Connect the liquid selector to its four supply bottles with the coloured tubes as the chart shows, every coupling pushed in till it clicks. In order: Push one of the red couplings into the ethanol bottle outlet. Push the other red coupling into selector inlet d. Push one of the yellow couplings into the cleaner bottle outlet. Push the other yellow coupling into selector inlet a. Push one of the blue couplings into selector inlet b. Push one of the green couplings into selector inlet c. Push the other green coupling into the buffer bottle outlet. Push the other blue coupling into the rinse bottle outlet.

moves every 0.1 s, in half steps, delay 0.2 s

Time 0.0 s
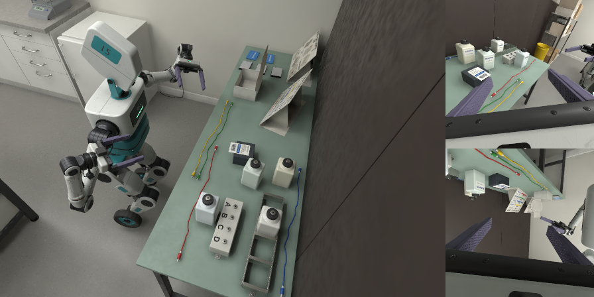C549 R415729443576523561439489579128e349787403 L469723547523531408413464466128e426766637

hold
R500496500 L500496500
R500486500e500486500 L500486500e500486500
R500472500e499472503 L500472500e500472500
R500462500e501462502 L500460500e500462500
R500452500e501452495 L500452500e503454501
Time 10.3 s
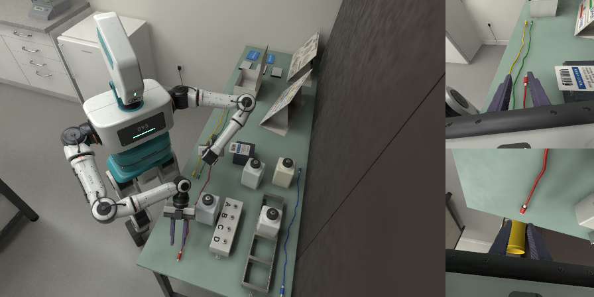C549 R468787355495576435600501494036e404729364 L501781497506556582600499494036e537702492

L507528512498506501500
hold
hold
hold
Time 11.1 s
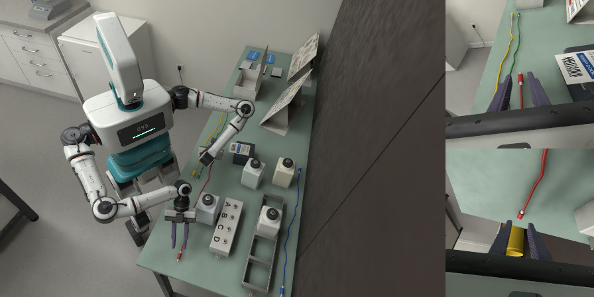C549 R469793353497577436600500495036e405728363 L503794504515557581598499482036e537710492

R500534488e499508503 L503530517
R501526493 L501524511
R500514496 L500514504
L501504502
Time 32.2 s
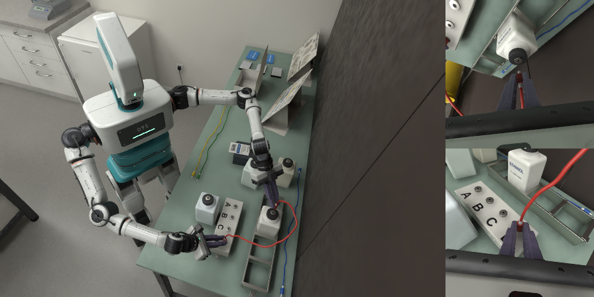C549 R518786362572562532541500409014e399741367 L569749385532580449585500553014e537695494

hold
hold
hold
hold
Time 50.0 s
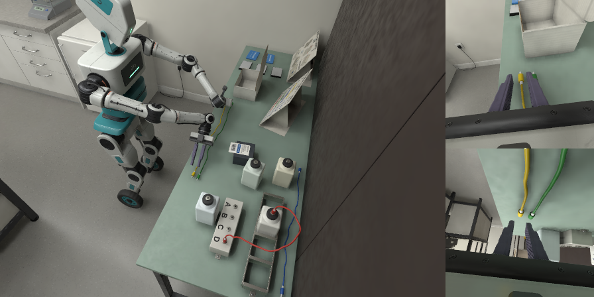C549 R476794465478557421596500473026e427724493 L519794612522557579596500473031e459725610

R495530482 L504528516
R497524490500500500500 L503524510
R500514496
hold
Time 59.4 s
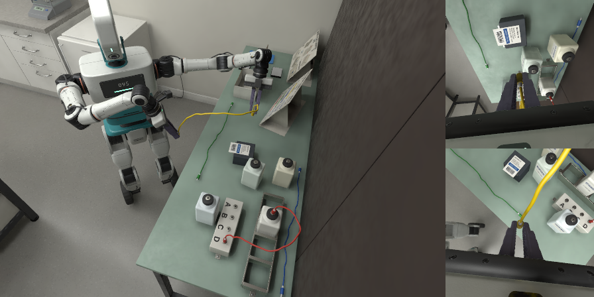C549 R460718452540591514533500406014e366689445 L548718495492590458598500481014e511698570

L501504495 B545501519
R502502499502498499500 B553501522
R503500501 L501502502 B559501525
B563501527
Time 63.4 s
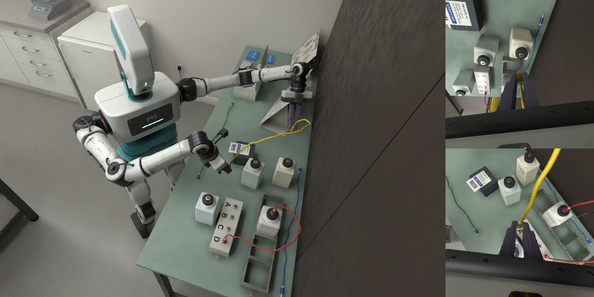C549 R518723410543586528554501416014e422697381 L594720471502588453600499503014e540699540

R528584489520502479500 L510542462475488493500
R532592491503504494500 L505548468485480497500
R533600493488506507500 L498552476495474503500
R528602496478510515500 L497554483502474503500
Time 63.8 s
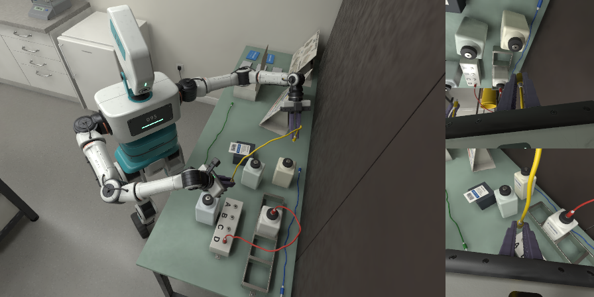C549 R523741406557569545556508417014e413718377 L597728462509579440599496510014e536702548

R519600496476510518500 L499552489505476504500
R510586497483506514500 L499548494506478506500
R503568498491502508500 L499542498505482504500
R499540498 L499524498
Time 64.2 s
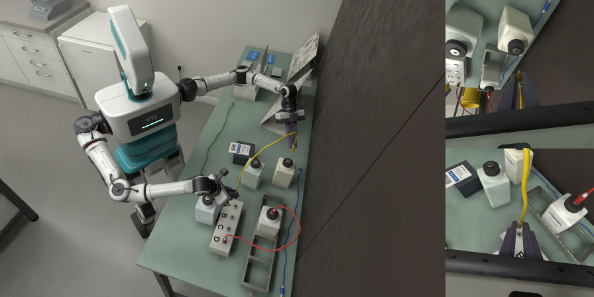C549 R529760405554577535551503414014e419722382 L596738458518579441596498527014e534703552

L500508500501498502500
hold
hold
hold
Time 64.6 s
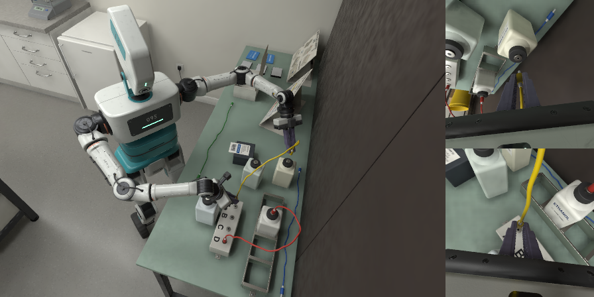C549 R529772405551581529550500413014e421724384 L596745458522581446593500537014e534703552

hold
hold
hold
hold
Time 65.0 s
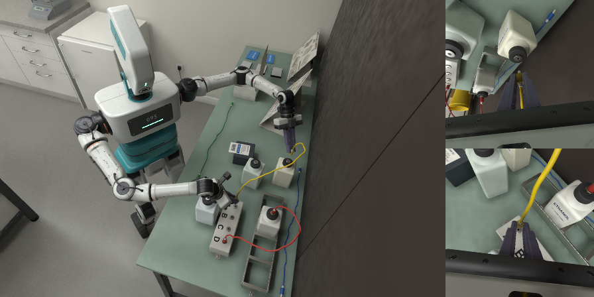C549 R529772405550581529550500413014e421724384 L596745458522581446593500537014e534703552

hold
hold
hold
hold
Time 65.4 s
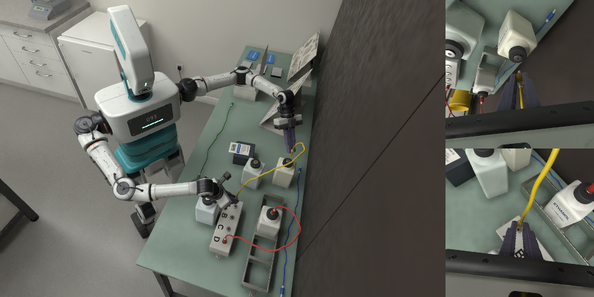C549 R529772405551581529550500413014e421724384 L596745458522581446593500537014e534703552

hold
hold
hold
hold
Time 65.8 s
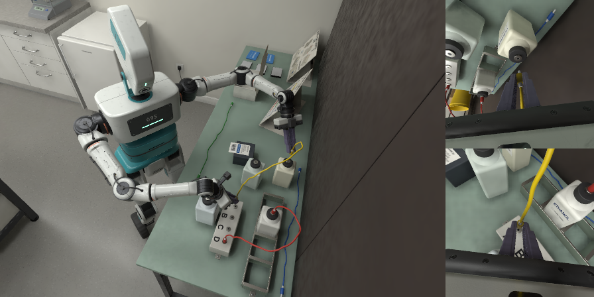C549 R529772405551581529550500413014e421724384 L596745458522581446593500537014e534703552

hold
hold
hold
hold
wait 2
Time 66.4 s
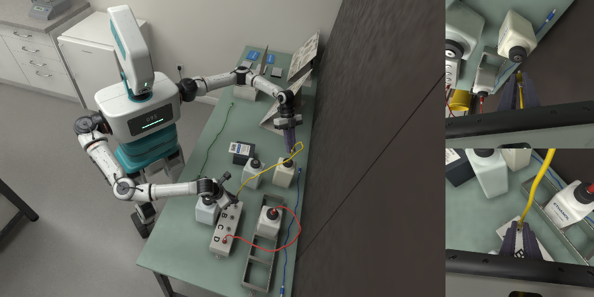C549 R529772405551581529550500413014e421724384 L596745458522581446593500537014e534703552

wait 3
R503518501
R503536501500502500500
R503542501
R502536499
R500524500
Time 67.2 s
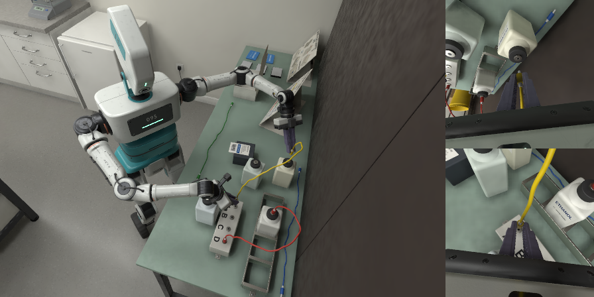C549 R530776405550581529550500413014e421726385 L596745458522581446593500537014e534703552

hold
hold
hold
hold
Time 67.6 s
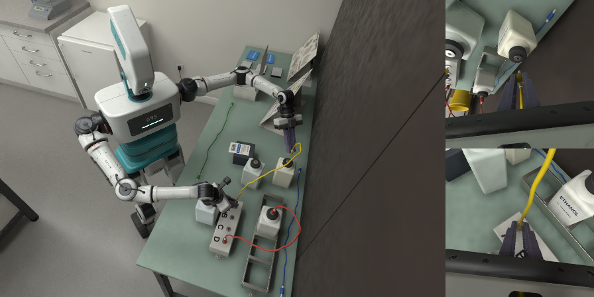C549 R530781405551581529549500413014e421728386 L596745458522581446593500537014e534703552

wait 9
R500502500
R499506498
R499510498
R500510500
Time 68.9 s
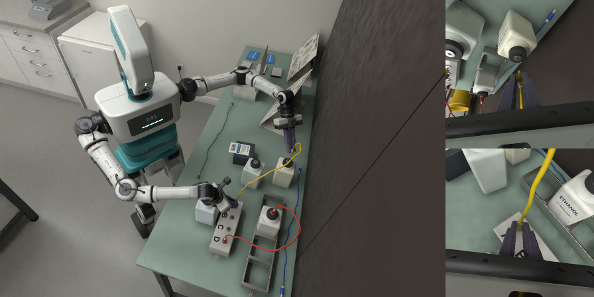C549 R530782405551581528549500413014e421728386 L596745458522581446593500537014e534703552

R504508502
R503508501
R500510500501500502500
R496516498
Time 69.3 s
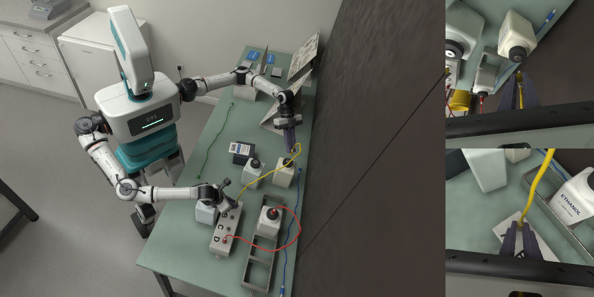C549 R530783405551581529549500413014e421729387 L596745458522581446593500537014e534703552

R496518498499500503500
R496518498
hold
R496514498
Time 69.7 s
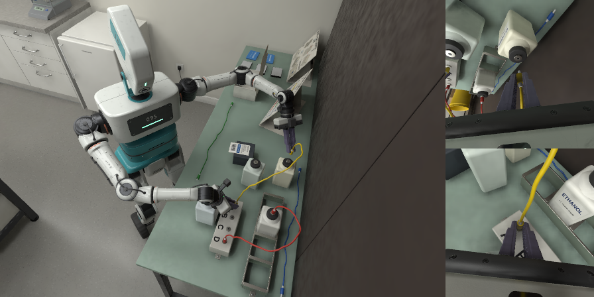C549 R530784405551581529549500413014e421730387 L596745458522581446593500537014e534703552

hold
hold
hold
hold
R494526497499500505500
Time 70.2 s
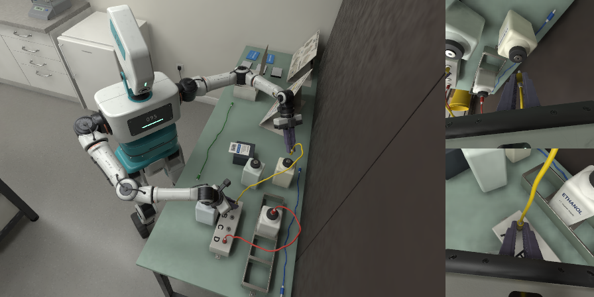C549 R530784405551581529549500413014e421730387 L596745458522581446593500537014e534703552

R491538496
R488544495498500508500
R487548494
R489538497
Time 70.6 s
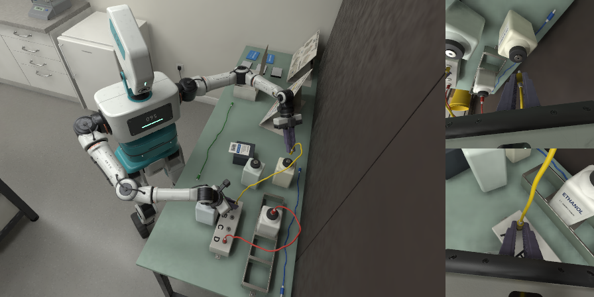C549 R530786405551581529549500413014e421730387 L596745458522581446593500537014e534703552

hold
hold
R491536496
R495518499499500505500
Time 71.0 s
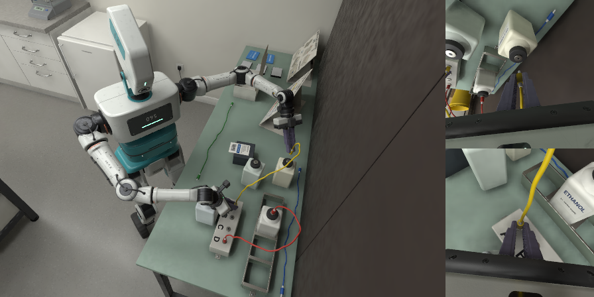C549 R530786405551581529549500413014e421731387 L596745458522581446593500537014e534703552

R498502501501500502500
R501498502500500500500
R501496502
hold
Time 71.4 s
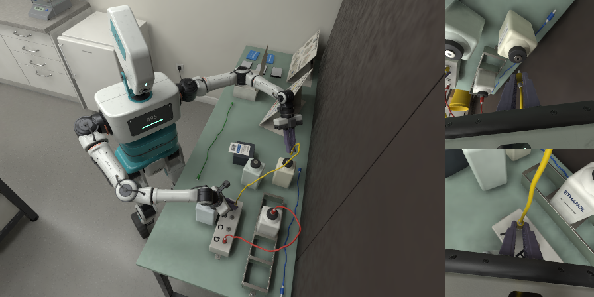C549 R530786405551581530549501413014e420731387 L596745458521581446593500537014e534703552

hold
hold
hold
hold
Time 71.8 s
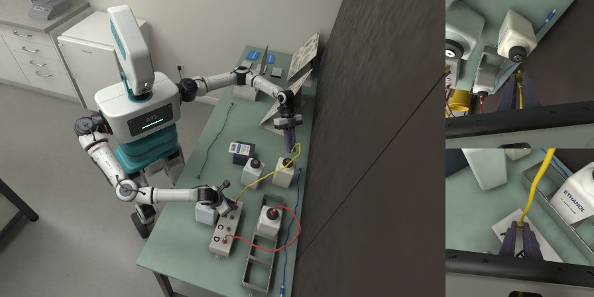C549 R530786405551581529549500413014e420731387 L596745458522581446593500537014e534703552

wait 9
L498516501
L500534500
L500542500497500499500
L501538502
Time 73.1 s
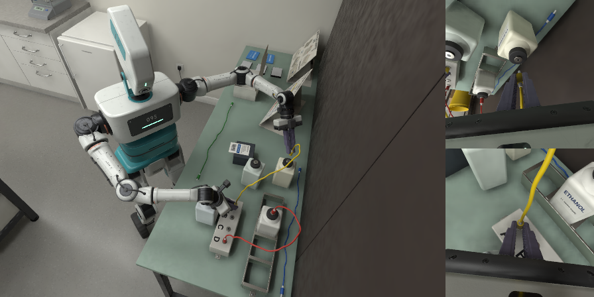C549 R530786405551581529549500413014e420731387 L596748458521581446593500537014e534703552

L499522503
hold
hold
L500500500
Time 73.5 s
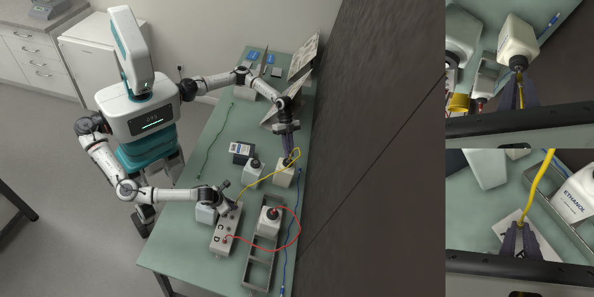C549 R530786405551581529549500413014e420730387 L596754458522580445593500537014e534704553

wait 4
L501506502
L501512502
L500512500
L501510497
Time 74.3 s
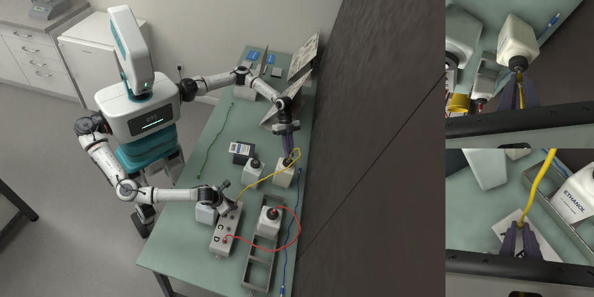C549 R530786405551581529549500413014e420730387 L597755458522581445593500537014e534704553

L501508497
L500510500
L499514503501500502500
L499518503
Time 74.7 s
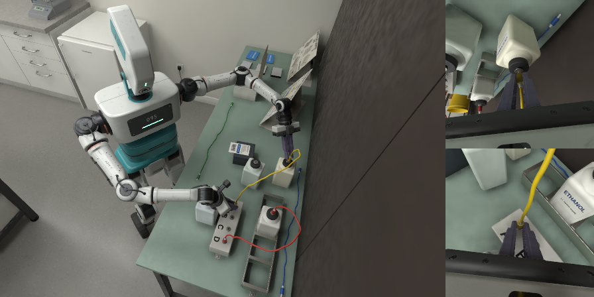C549 R530786405551581529549500413014e420730387 L597757457522580445593500537014e534704553

L499518503504500502500
hold
hold
hold
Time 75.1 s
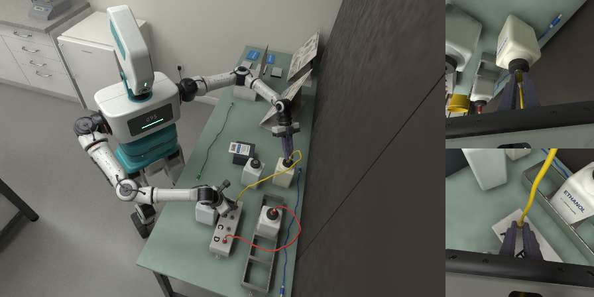C549 R530786405551581529549500413014e420731387 L597758457521580445593501537014e534704552

hold
hold
L499526505
L498538508506502503500
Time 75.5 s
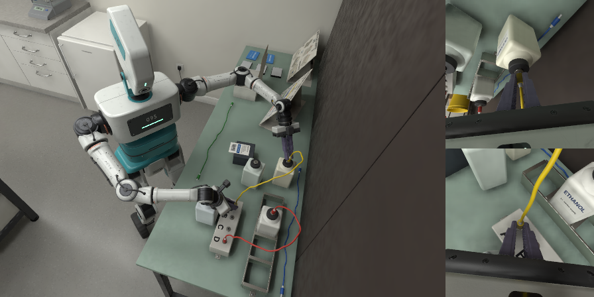C549 R530786405551581529549500413014e420731387 L597758457521580445593501537014e534704552

L499546510
L497550511510500506500
L497550511
hold
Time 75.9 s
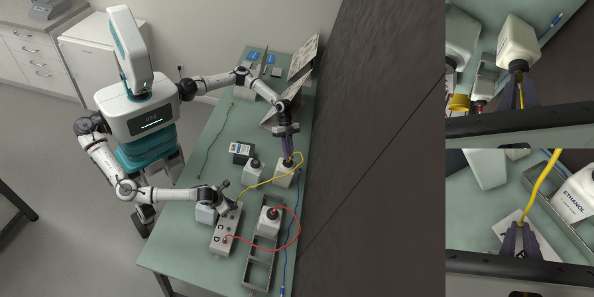C549 R530786405551581529549500413014e421731387 L597759457521579443593501536015e534705552

hold
L498536508
L500516504506500503500
L503496501503500501500
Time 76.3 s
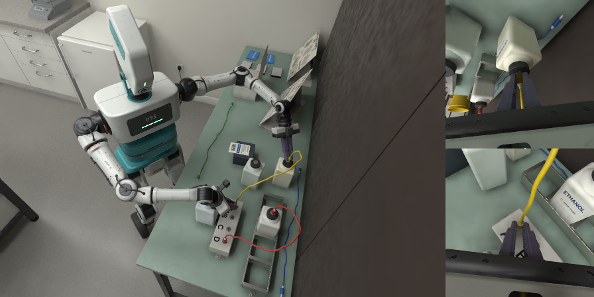C549 R530786405551581529549500413014e420731387 L597760457521580444593501537015e534705552

L502492499500500500500
hold
hold
hold
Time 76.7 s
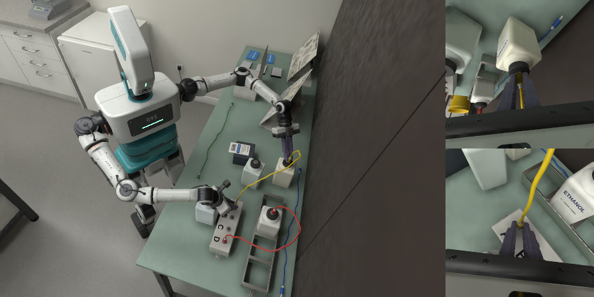C549 R530786405551581529549500413014e420731387 L597760457520581445593501537015e534705552

hold
hold
hold
hold
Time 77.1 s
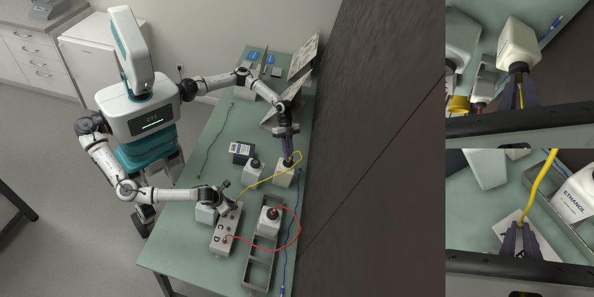C549 R530786405551581529549500413014e420730387 L597760457521581445593501537015e534705552

R498498501500500500500 L498498501500500500500
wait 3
R500498500500500500500
hold
hold
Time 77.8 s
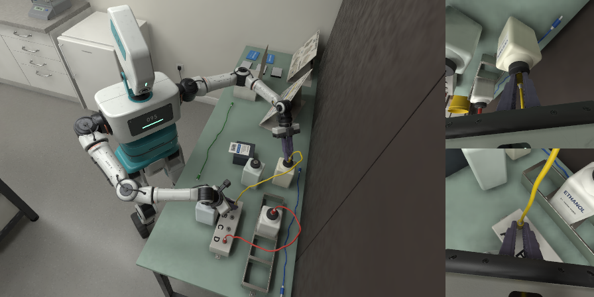C549 R530786405550582529549500413014e421730387 L597760457520581445593501537015e534705552

L500498500
hold
R498500501500500500522 L500498500500500500540
L500498500500500500540
L500498500500500500540
L498500501500500500536
hold
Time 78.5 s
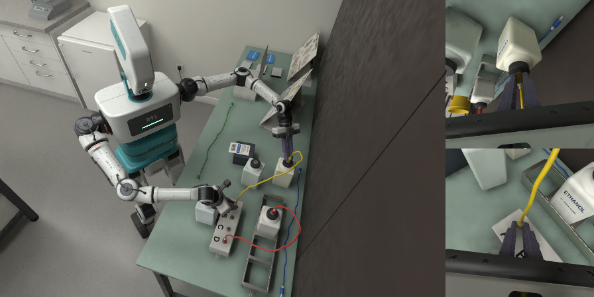C549 R530786405550582528549500413014e421730387 L597759457520581445593502537020e534705552

hold
hold
hold
R490482494501500497500 L497484511499500498500
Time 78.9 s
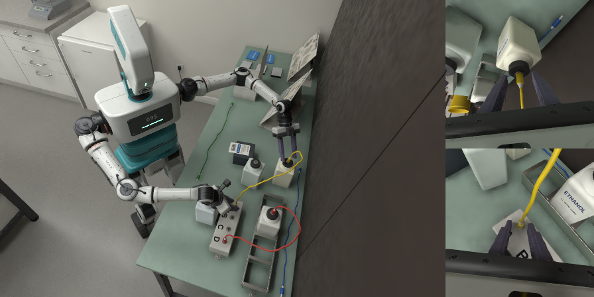C549 R530786405550582529549500413036e421730387 L597759457520581445593502537056e534705552

R469448481502500496500 L492450534
R450420469497498495500 L492428551498506492500
R443408461485490490500 L499436551500520479500
R445406456474484483500 L515466538501530469500
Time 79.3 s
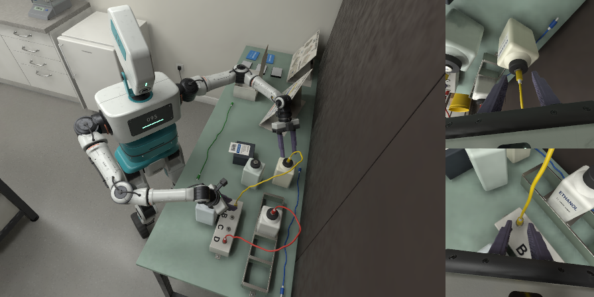C549 R525779402552581529549500413036e417729383 L596752462522580444593500536056e532703555

R447410452465482479500 L527498515503536464500
R447418447458480478500 L532518503503538461500
R450428445452480481500 L533520497505538460500
R452438444450480485500 L533516502506536458500
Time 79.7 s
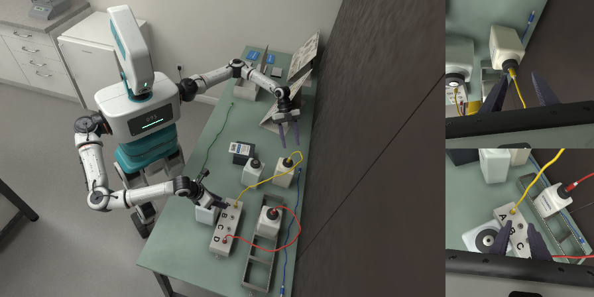C549 R513759392561578517556474422036e402723371 L599747469526575440596477514056e528699562

R450450445450482489500 L531514501506536458500
R448458449450482494500 L528512505508534458500
R445460453448484497500 L525516507510534457500
R443462457447486500500 L523518508512534456500
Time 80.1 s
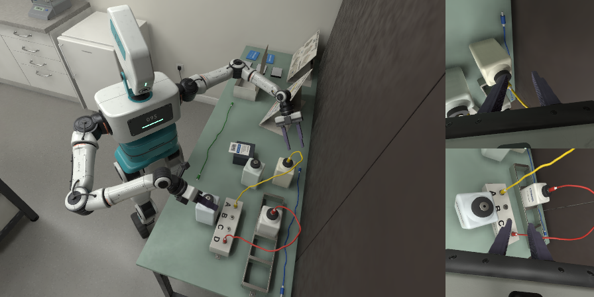C549 R502746380568573498561441447036e387716365 L606751469532569435584448486056e528700562

R445460460447486505500 L518520508512534456500
R447460459448486509500 L514524508513534458500
R449458460448488514500e466456496 L512526509515534457500
R451454459448490518500 L508526507516534456500
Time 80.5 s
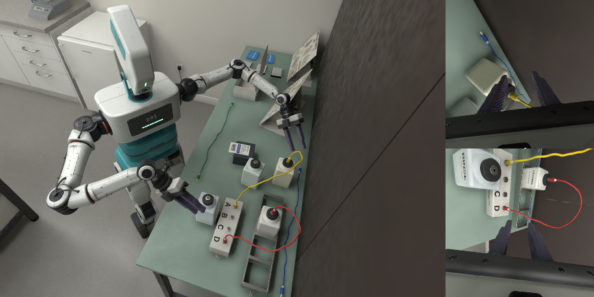C549 R490737370569568477566427482036e375710363 L610755470536564432557428461056e528700562

R454450460449490520500 L508526507517532458500
R454450460451490523500 L508526507518532460500
R455448457453492527500 L508528507519534461500
R453444458455492530500 L507528508521534460500
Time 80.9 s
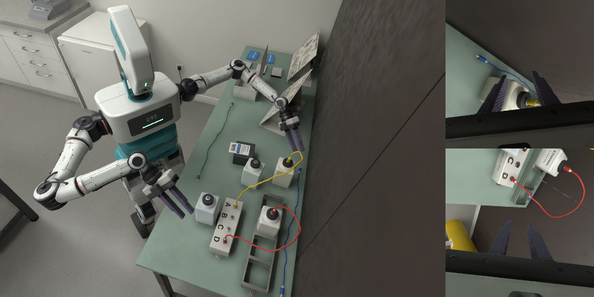C549 R480726361564563456575435516036e369701362 L613761472539561431520422441056e528700562

R450442457457494534500 L507528508521536460500
R445440456458494535500 L509528508522536462500
R437438453462494538500e476452511 L509530508523536464500
R434448453466496538500e469462511 L510530510523536464500
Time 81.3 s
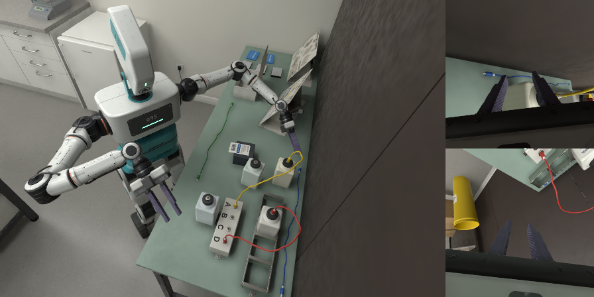C549 R469714351553559439585464538036e366692363 L614767474539561431481432429056e529702560

R436468456472498532500e466478510 L510532510524538466500
R450490469482498524500 L513534511525538467500
R475496484 L515534510523538468500
L517534513523538468500
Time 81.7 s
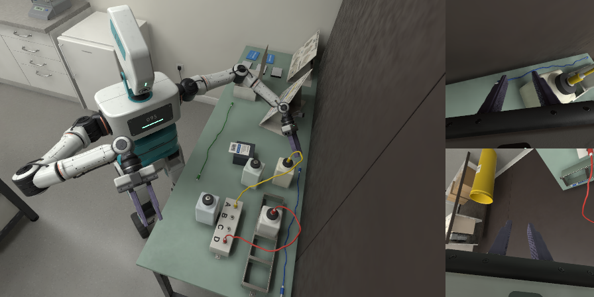C549 R455705341541554426589496546036e360684365 L617774476535564432445455429056e531704557

L517538513523540468500
L518544508523540468500
L518552503523540471500
L514544501518532478500
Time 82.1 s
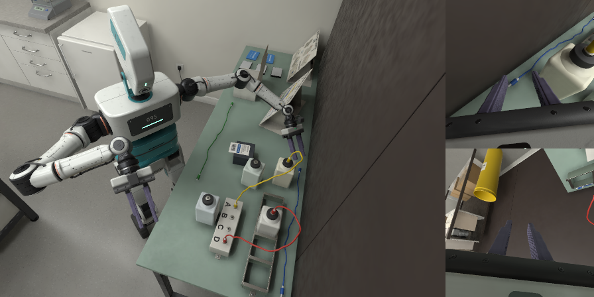C549 R453705340539554426588500547036e358684366 L620782479531568434419483444056e534708552

L509522500509516488500
L503506501
hold
hold
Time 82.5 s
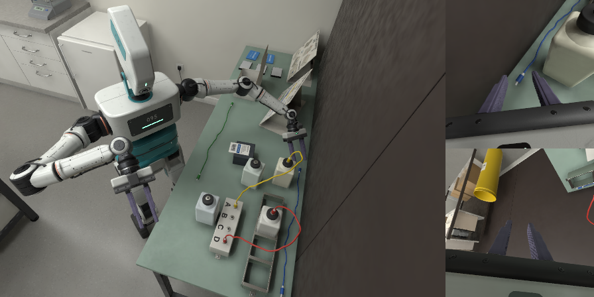C549 R453705340539554426588500547036e358684366 L623789479528571435408499460056e537714544

L508522486500502500500e508512470
L515544473500504500500
L516550468499504498500
L512546477
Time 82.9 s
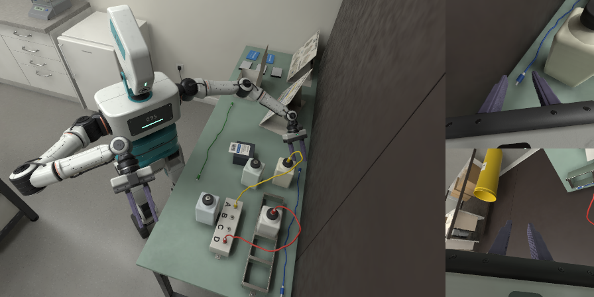C549 R453704341540554426588499547036e358684366 L624792477527571435408499461056e538715542

L508536486
L505526493
L502514496
hold
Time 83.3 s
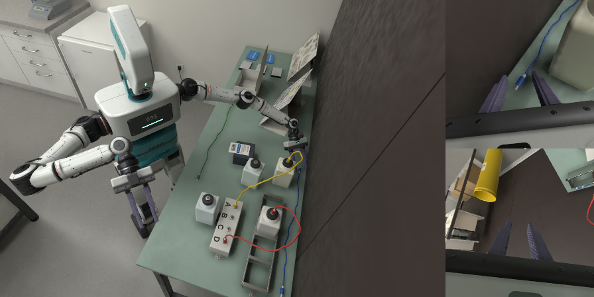C549 R453705340539554426588500547036e358684366 L626801473527571434407500462056e540724528

L500502500
hold
L500500500
hold
L501500502500500500460
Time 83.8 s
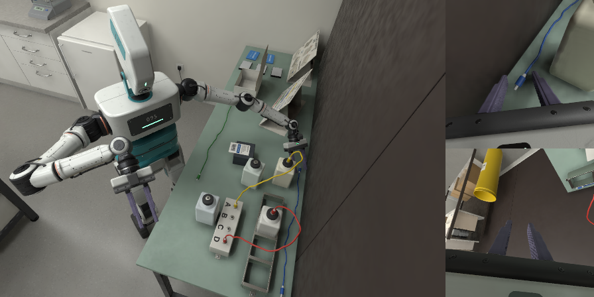C549 R453705340539554426588500547036e358684366 L626803472527571435407500462056e539726526

L500500500500502500460
L500500500500502500460
L500500500500500500460
L500500500500500500474
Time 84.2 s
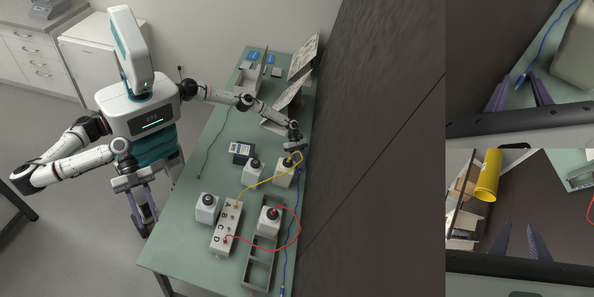C549 R453705340539554426588500547036e358684366 L626802472526571434407500463033e540726525

hold
hold
hold
hold
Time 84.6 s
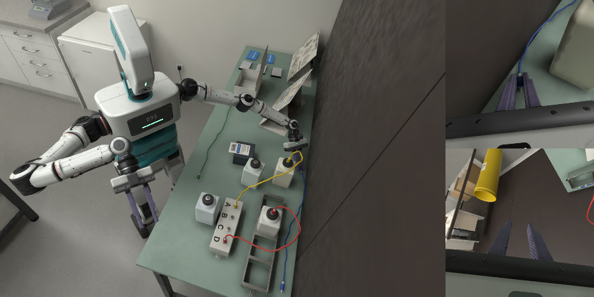C549 R453705340539554426588500547036e358684366 L626802472526571434407500463015e540726525

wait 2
L495486512500492500500
L489474525500486500500
L483460539500484500500
L480446546500482500500
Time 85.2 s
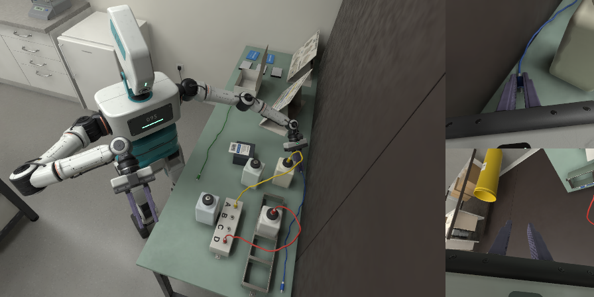C549 R454705340539554426588500547036e358684366 L626802473528571435408500461015e539724529

L480430553501480502500
L484418553499486503500
L494410550501492502500
L498408545505496504500
